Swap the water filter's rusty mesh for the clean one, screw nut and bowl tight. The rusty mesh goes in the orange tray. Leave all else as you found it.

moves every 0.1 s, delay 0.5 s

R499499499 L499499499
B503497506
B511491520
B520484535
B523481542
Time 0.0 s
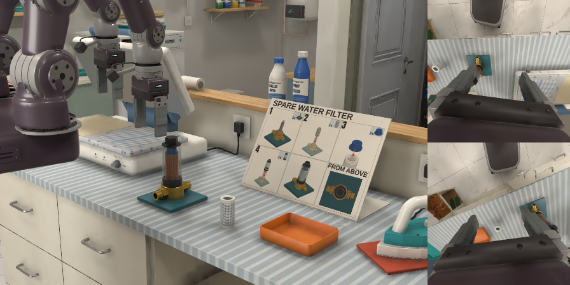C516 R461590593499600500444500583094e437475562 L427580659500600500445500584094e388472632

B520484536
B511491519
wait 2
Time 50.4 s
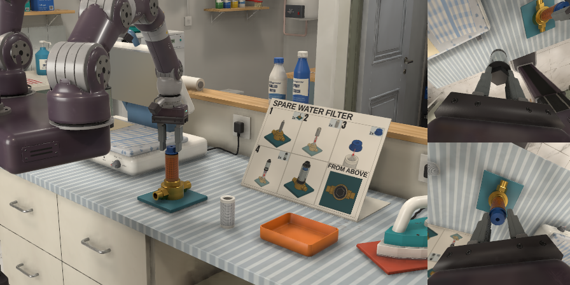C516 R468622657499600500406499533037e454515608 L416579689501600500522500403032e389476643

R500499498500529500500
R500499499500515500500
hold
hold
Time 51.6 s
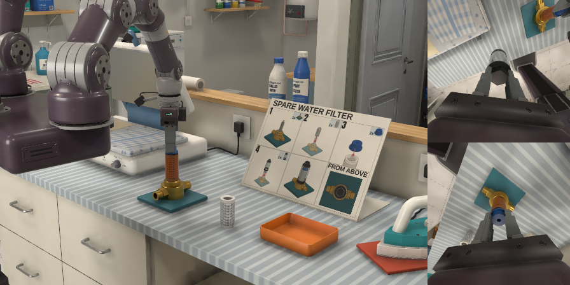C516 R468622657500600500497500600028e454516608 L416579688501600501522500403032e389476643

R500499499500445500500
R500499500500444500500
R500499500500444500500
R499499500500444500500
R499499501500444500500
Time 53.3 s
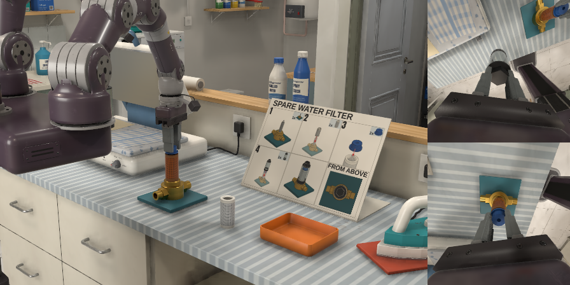C516 R469621656500600500463500407028e454515608 L416579688501600501522500403032e389476643

R496496497500456501500
R497498497500479501500
hold
hold
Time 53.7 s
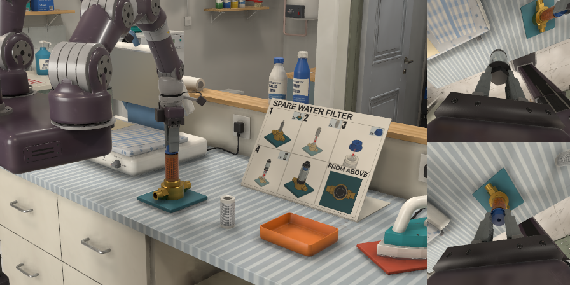C516 R469621657500600500545500411028e454515608 L416579689501600500522500403032e389476642

R498487497499503501500
R500477495500507501500
R506481490500509500500
R514492485500509500500
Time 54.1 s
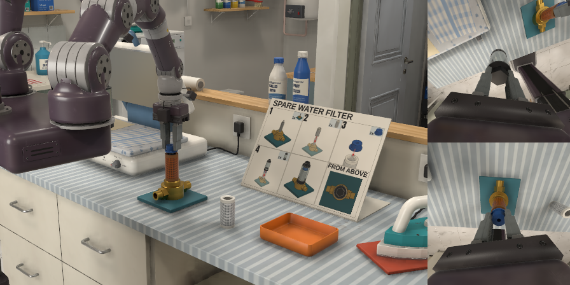C516 R468620657500600501588500452028e454514608 L416579689501600501522500403032e389476642

R525501477500510500500
R533507470499513500500
R534513468499514500500
R531520469500514500500
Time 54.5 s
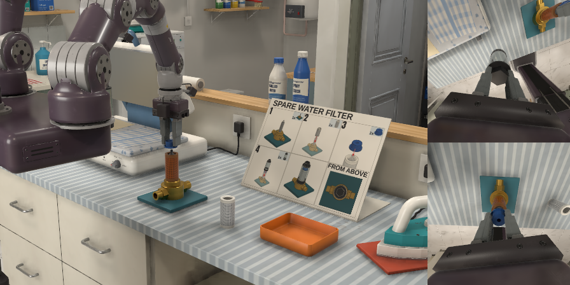C516 R468616657499600501586501448028e454510607 L416579689501600500522500403032e389477642

R525529475500509500500
R518539481
R512545488
R508548492501500499500
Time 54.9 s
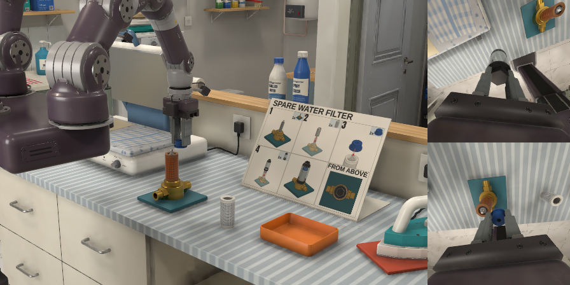C516 R478615648499600501576501435028e460508602 L416579689501600500522500403032e389477643

R506549494
R506548494
R504539494
R502529496
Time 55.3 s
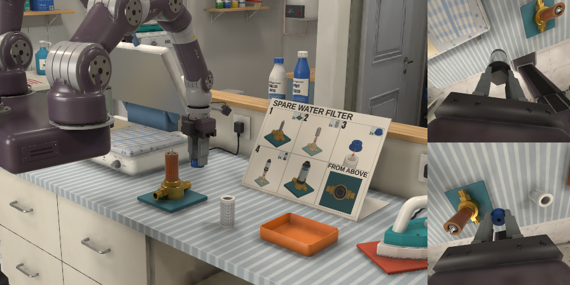C516 R489628637498600500567501426028e469515601 L416579688501600501522500403032e389477642

R501520498
R500514498
R500506499
hold
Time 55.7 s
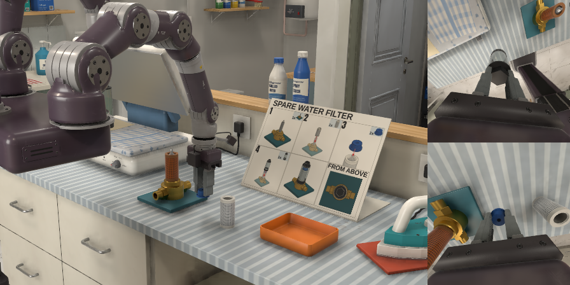C516 R492649635498600500566501425028e474532603 L416579689501600501522500403032e389477642

R500501499
hold
R500501499500500500512
hold
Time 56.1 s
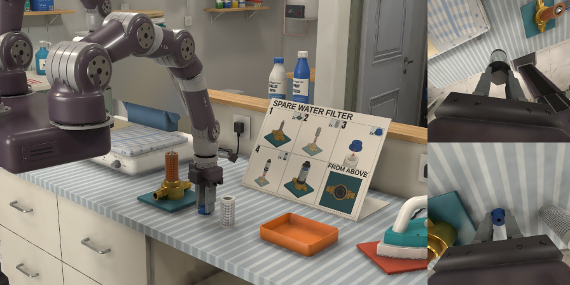C516 R493659634499600500567501425028e475541604 L416579688501600501522500403032e389477642

hold
hold
R499496499500500500504
R499480499
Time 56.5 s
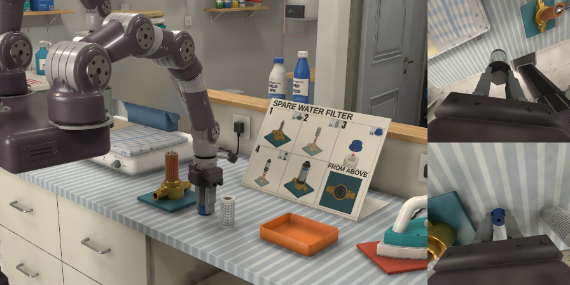C516 R493659634499600500567501425031e475541604 L416579688501600501522500403032e389477643

R498463500500500500505
R496453501
R495449503500500500504
R494447503
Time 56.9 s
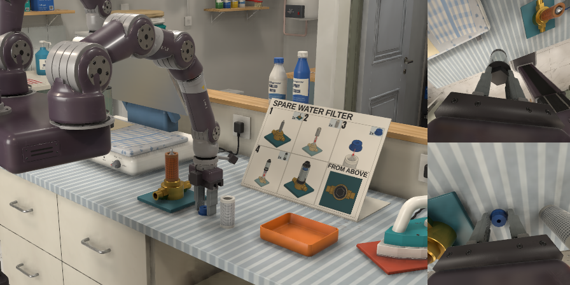C516 R493660634499600500567501425044e475542604 L416579689501600501522500403032e389477642

R494448504500500500505
R491452506
R487458510499500501500
R480470516
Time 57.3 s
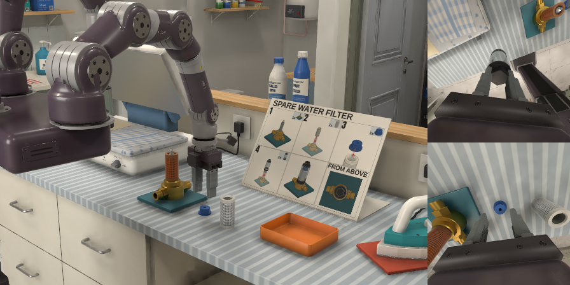C516 R492641635500600501567501425053e473525602 L416579688501600500522500403032e389477642

R473481523
R467492529
R464498532
R466500529
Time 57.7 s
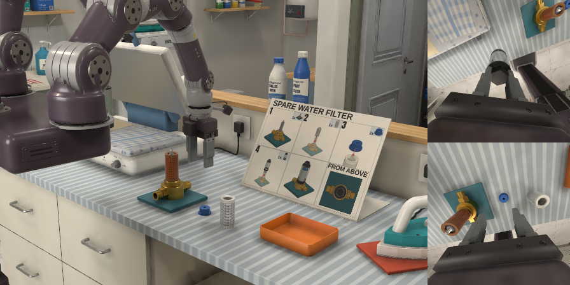C516 R489623637500600501567501425058e469512599 L416579688501600500522500403032e389477643

R473500522
R485500511
hold
hold
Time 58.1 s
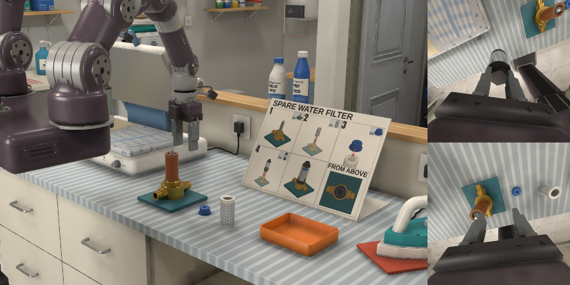C516 R477617648500600500567500425058e461508602 L416579688501600501522500403032e389477642

hold
hold
R499499499
R499505499500500500497
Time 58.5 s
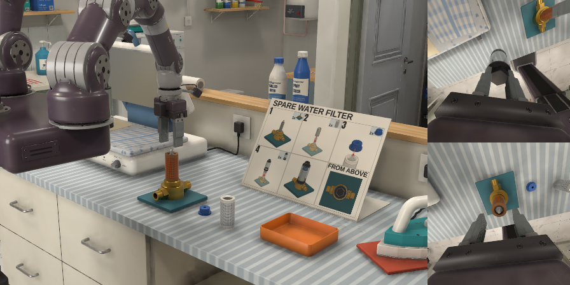C516 R468617657499600500567500425058e454512607 L416579689501600500522500403032e389477642

R500515499
R500521499
R500523499
R500521499501500500497
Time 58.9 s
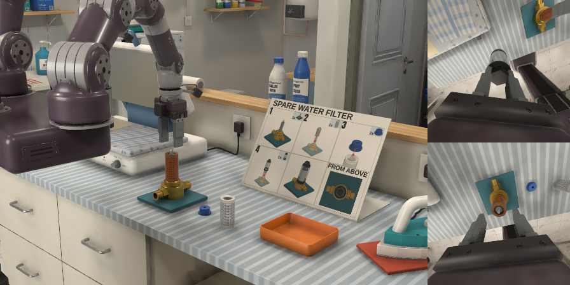C516 R468617657499600500567501425058e454512607 L416579689501600501522500403032e389477642

R500517498
R500512498
R500507498
R500503499
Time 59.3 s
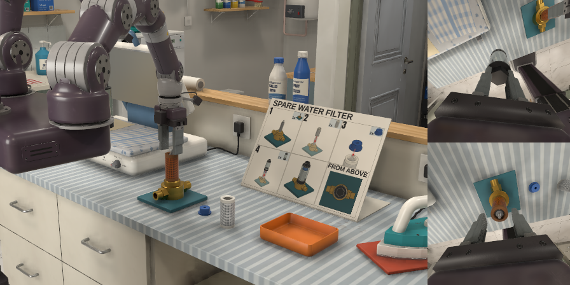C516 R468625657499600499567500425055e455518610 L416579689501600501522500403032e389477642

hold
hold
R499499498500500500460
R499499498500500500460
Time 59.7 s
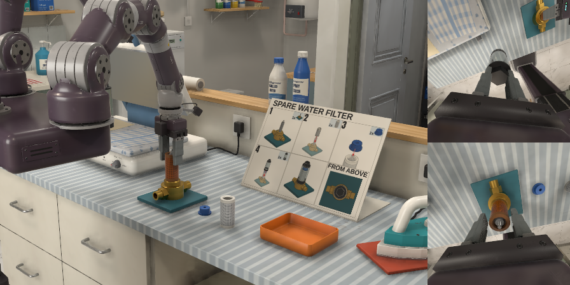C516 R468631657499600500567501425052e455522611 L416579689501600501522500403032e389477642

R500499498500500500460
R500499500501500499490
R499499500501500499490
R499499499500500500490
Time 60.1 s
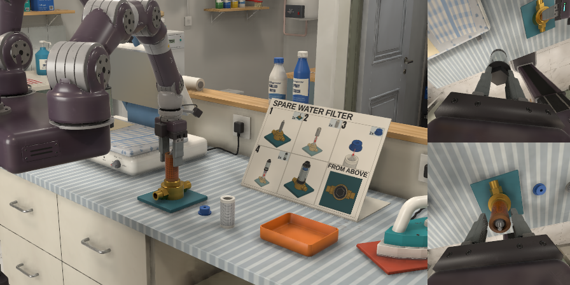C516 R468632657499600500567501425052e455523611 L416579689501600500522500403032e389477642

hold
hold
hold
hold
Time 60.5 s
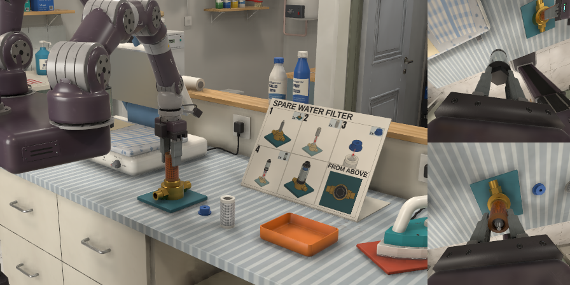C516 R468632657500600500567501425038e455523611 L416579688501600501522500403032e389477642

hold
R499481499501502500500
R500463499501504500500
R500454499500505500500
R500453499500505500500
R500455498500505500500
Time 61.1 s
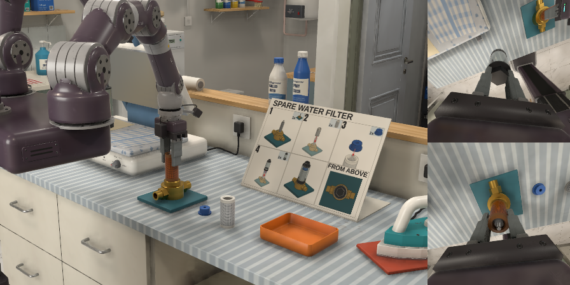C516 R468632657499600500567500425038e455523611 L416579688501600501522500403032e389477642

R502460497500505501500
R508474493500505501500
R515488487499504500500
R526499478499504500500
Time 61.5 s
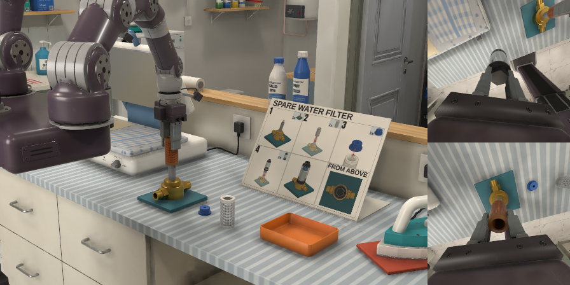C516 R468614657500600500562500421038e454510607 L415579689501600500522500403032e389477643

R534505471500505500500
R539507467500506500500
R541507466500506499500
R541508466500506499500
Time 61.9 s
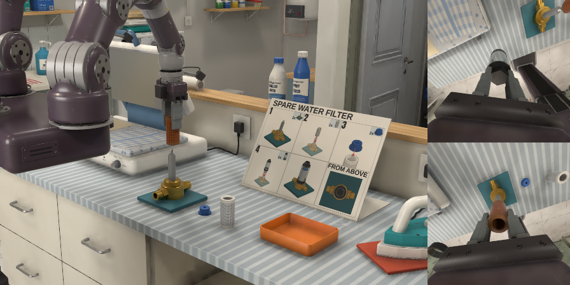C516 R470603655499600501557501418038e454503603 L416579689501600500522500403032e389477643

R540508466500506499500
R540508466499507500500
R541508466499507500500
R541508467500506499500
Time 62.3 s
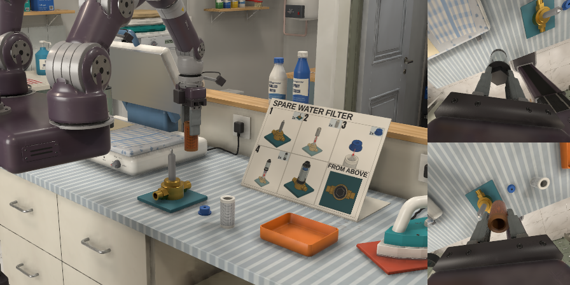C516 R485606643499600501550501413038e461501598 L416579689501600500522500403032e389477643

R541508467500506499500
R541508467500506499500
R541508466500506499500
R540509467499506499500
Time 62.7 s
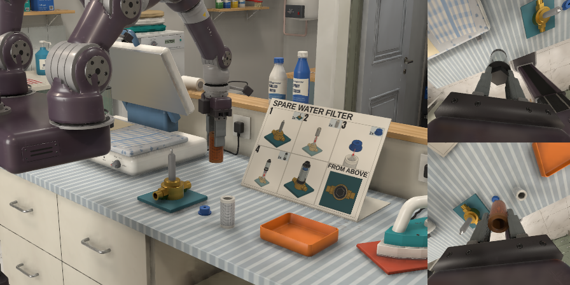C516 R503610630498600500541501409038e472502591 L416579688501600500522500403032e389477642

R540512467499506499500
R539517469500506499500
R538521470500507499500
R534527472500507499500
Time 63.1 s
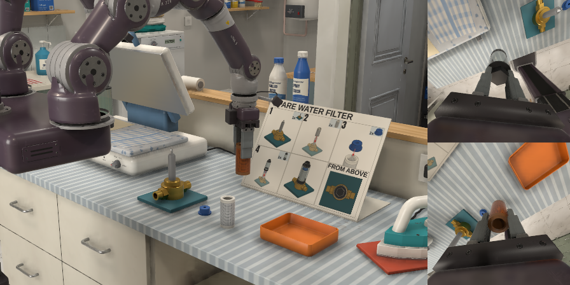C516 R520614616498600501533501406038e483506584 L416579688501600501522500403032e389477642

R531530474500506499500
R526529479500505499500
R520524484500504498500
R510514491
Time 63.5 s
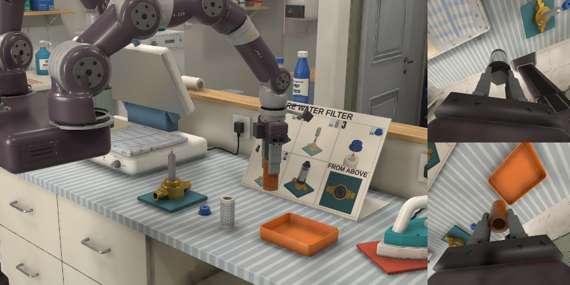C516 R540621601498600501523501403038e496517575 L416579688501600501522500403032e389477642

hold
R499499500
hold
hold
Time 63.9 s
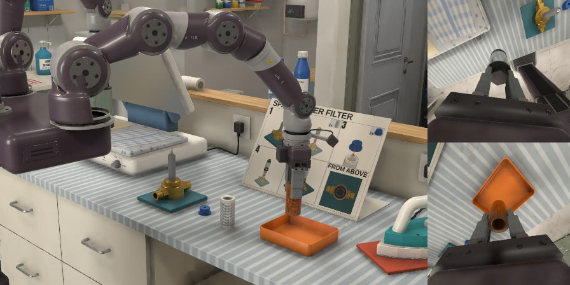C516 R551634592498600501515501401038e504531570 L416579688501600501522500403032e389477642

R499499500
R499506500
R499518500 L499499499
R499525500
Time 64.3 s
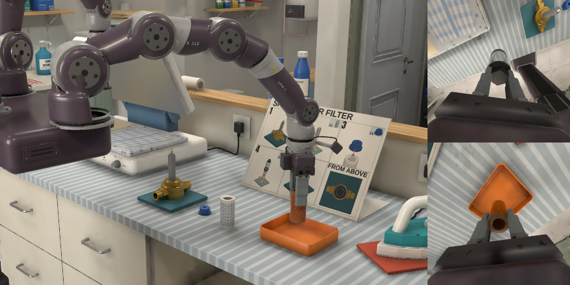C516 R552635591500600501514501401038e504532569 L416579688501600501522500403032e389477642

R499523499
R499517499
R499512499
R499507500
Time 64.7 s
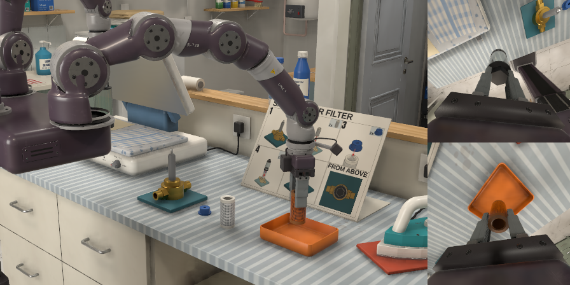C516 R552637591499600501514501401038e504533570 L416579688501600501522500403032e389477642

hold
hold
hold
R499501499500501500516
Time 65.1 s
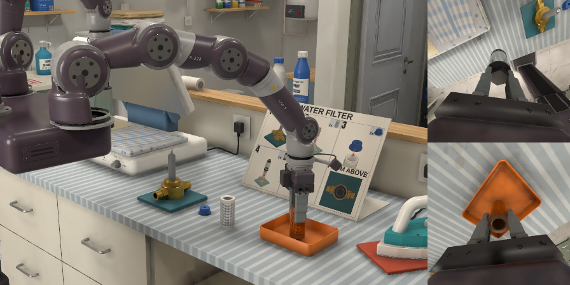C516 R552647591499600501514501401038e505542570 L416579688501600501522500403032e389477642

hold
R499500500500500500500
hold
R499495499
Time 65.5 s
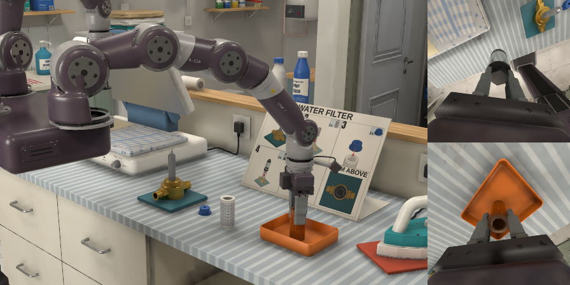C516 R552648591500600501514501401038e505544570 L416579688501600501522500403032e389477642

R499481499
R498468499500500500503
R496466501
R491472503
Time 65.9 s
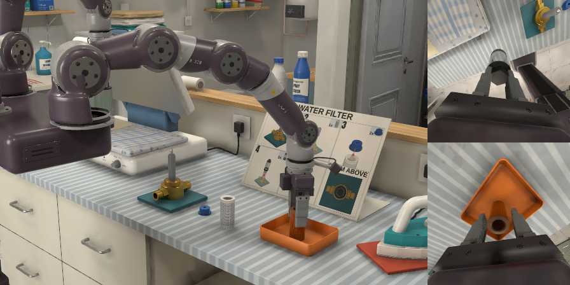C516 R552648591499600500514500401054e505544570 L416579688501600501522500403032e389477642

R481482508
R471492513500500500504
R463497518
R457499520
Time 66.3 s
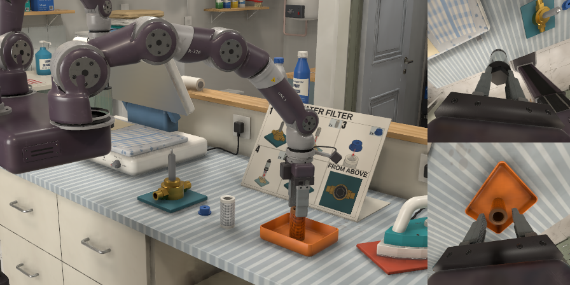C516 R552640591500600501514501401057e504537570 L416579688501600501522500403032e389477642

R454500521500500501500
R453500521500500501504
R454500521
R456501521
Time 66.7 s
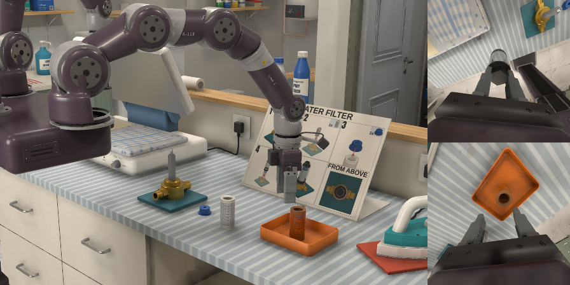C516 R543634596500600500514500401061e501526572 L416579688500600501522500403032e389477642

R461501518
R469500514
R482500507
hold
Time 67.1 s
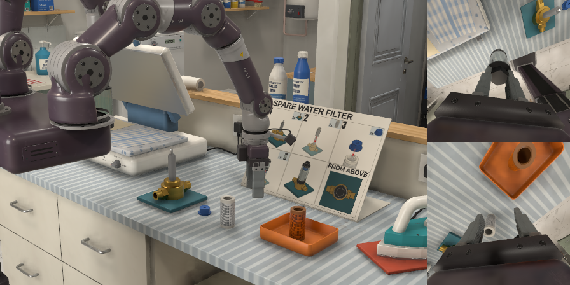C516 R523634605500600500514500401065e492519580 L416579688501600501522500403032e389477642

hold
hold
R500499499
hold
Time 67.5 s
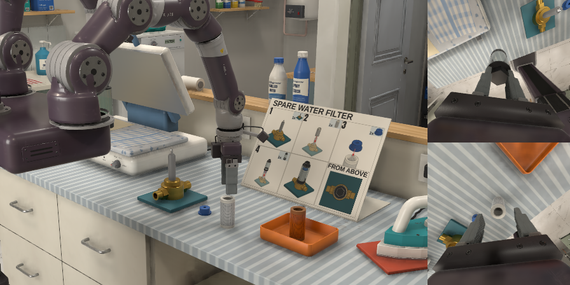C516 R509634612500600500514500401065e484516587 L416579688501600501522500403032e389477642

R499504499501500500496
R500514498
R500520498500500500495
R500521499
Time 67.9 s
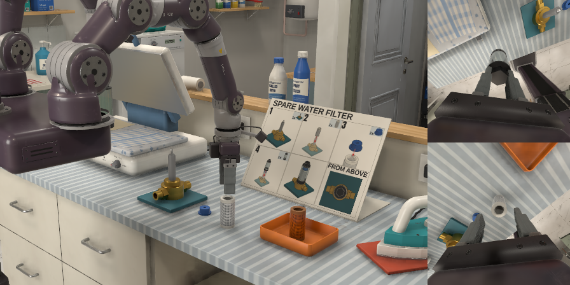C516 R508634612499600500514500401065e483516587 L416579688501600501522500403032e389477642

R500519499500500500496
R499517499
R499512499
R499506499
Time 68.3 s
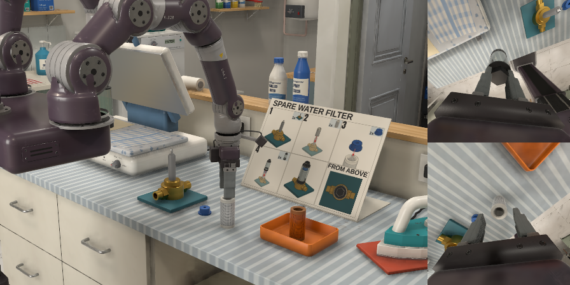C516 R508638612499600500514501401056e484518588 L416579688501600501522500403032e389477642

R500502499
hold
hold
R500499499500500500460
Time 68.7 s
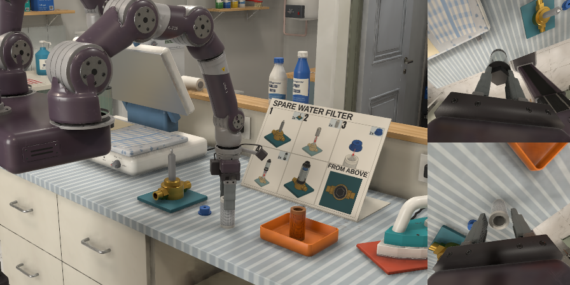C516 R508647612499600500514500401052e486526589 L416579688501600501522500403032e389477642

R499499499500500500460
R499499499500500500462
hold
hold
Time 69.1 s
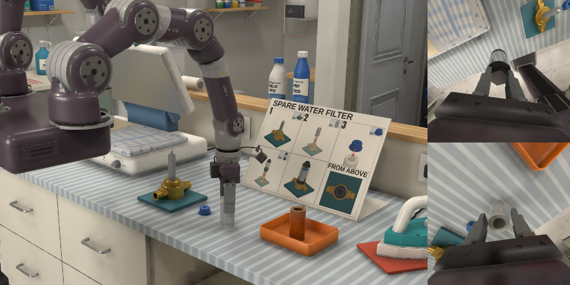C516 R508648612499600500514500401052e486528590 L416579688501600501522500403032e389477642

hold
R498482501
R496465503
R489459510
R482461517500500500500
R477463524
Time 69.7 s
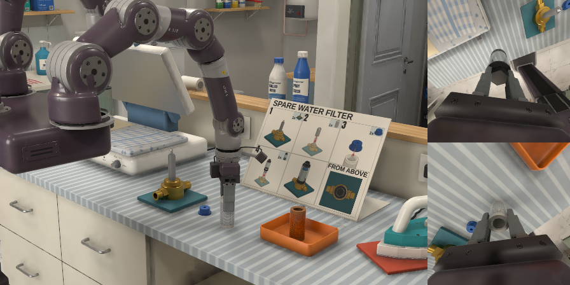C516 R508648612499600500514500401038e486528590 L416579688501600501522500403032e389477642

R474466527
R473468529
R472468529
R472467528
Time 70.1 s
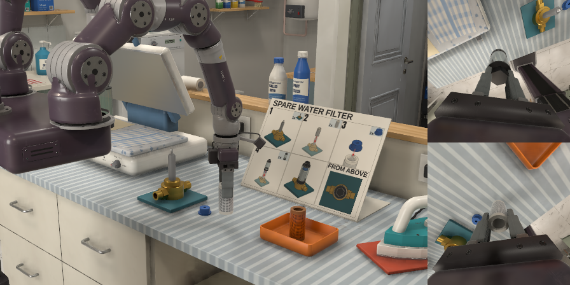C516 R506637614499600500514500401038e483518589 L416579688501600501522500403032e389477642

R473467529
R471471530
R470476532
R468484534
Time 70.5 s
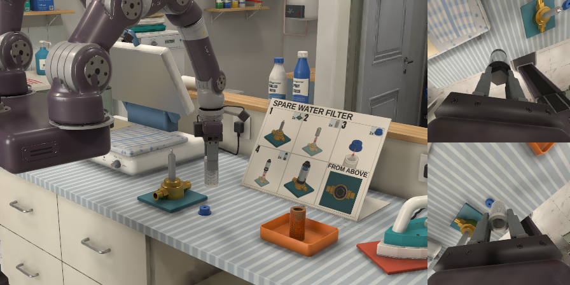C516 R496622626500600500514500401038e472507592 L416579688501600501522500403032e389477643

R468492535
R471497531
R477500523
R487500512
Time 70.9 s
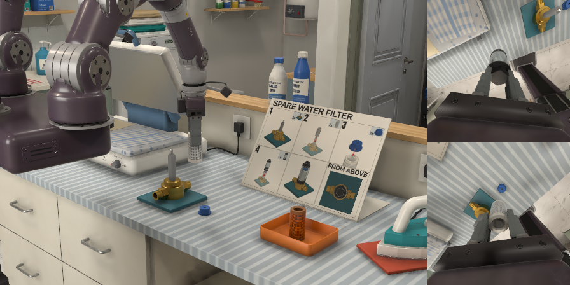C516 R484609639500600500514500401038e462501595 L416579688501600501522500403032e389477642

R496500503
hold
hold
hold
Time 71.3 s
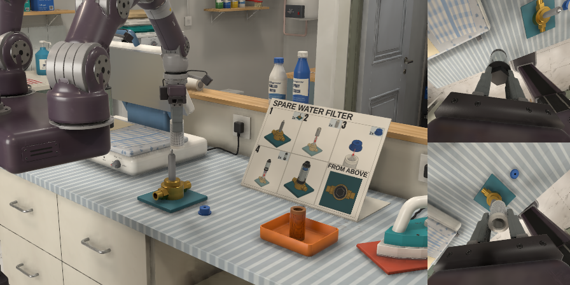C516 R471605653500600499514500401038e455503602 L416579689501600501522500403032e389477642

hold
hold
R500499498
hold
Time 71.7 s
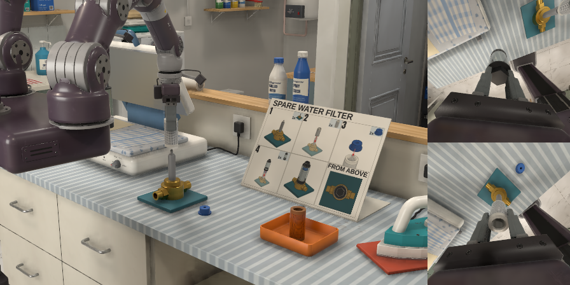C516 R468605657499600500514500401038e453505604 L416579688501600501522500403032e389477642

hold
hold
hold
R499508498
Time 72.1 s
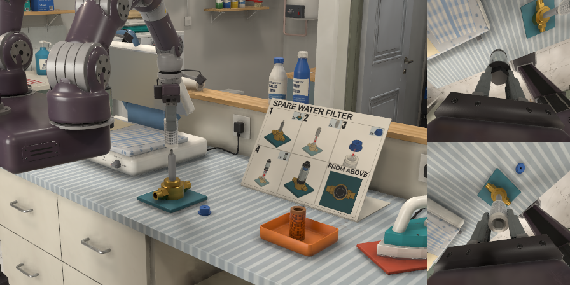C516 R468605657499600500514500401038e453505604 L416579689501600500522500403032e389477643

R499516498
R500519498
R500518498
R500523499
R499529499
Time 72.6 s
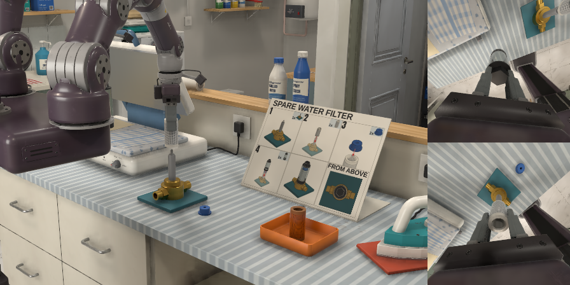C516 R468605657499600500514500401038e453505604 L416579689501600501522500403032e389477642

R499534498
R499533499
R499525499
R499515498
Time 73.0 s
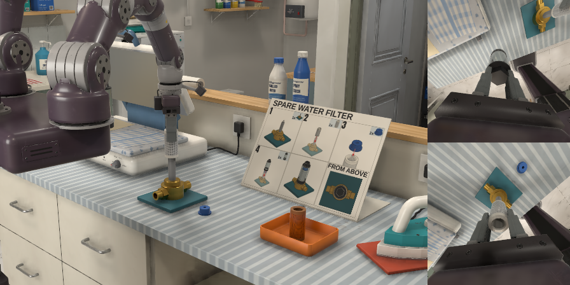C516 R468614657499600500514500401038e454510606 L416579689501600501522500403032e389477642

R499507498
hold
hold
hold
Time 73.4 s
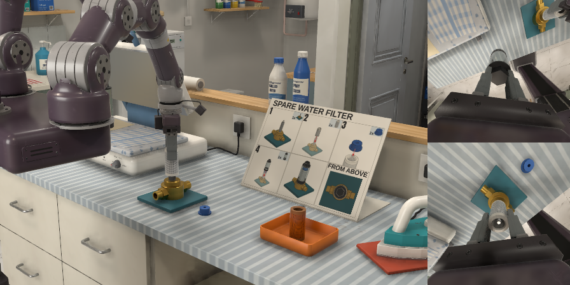C516 R468630657499600500514500401038e455522610 L416579689501600501522500403032e389477642

R499501498500500500516
hold
hold
hold
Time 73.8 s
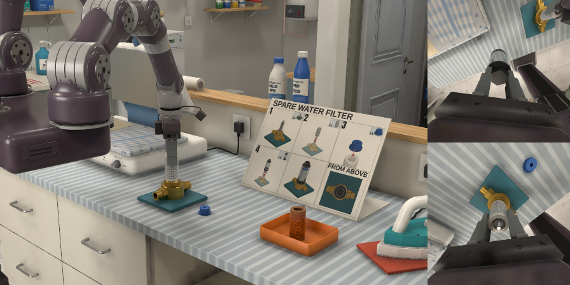C516 R468631657499600500514500401038e455523610 L416579688501600501522500403032e389477642

R500496499501499500500
R500481499501496500500
R500466498500493500500
R502464496500492500500
